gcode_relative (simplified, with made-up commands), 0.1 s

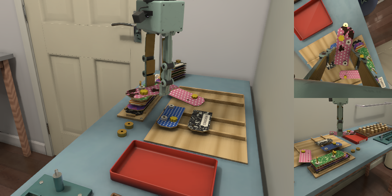R 607 414 1056, -1 1 -100, -81 58 1, 64. Camera 808 -215 1302, -32 86 -41, 94 35 1

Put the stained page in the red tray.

G91 G1 X9.8 Y-18.6 Z-0.1 A-0.1 B-0.1 C-3.6 S63.1
